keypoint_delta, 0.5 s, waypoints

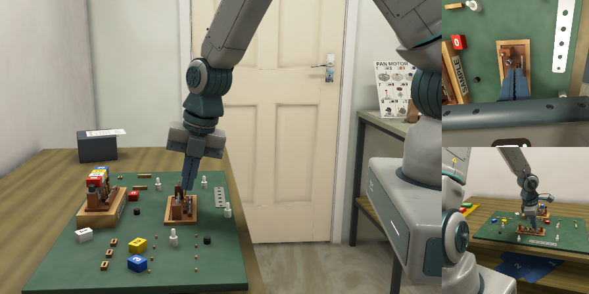R -70 288 827, -21 97 9, 98 21 8, 1. Base. Camera 354, 0 25 97, 100 0 0

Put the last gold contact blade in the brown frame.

R501505499504501501496500500 B500500500
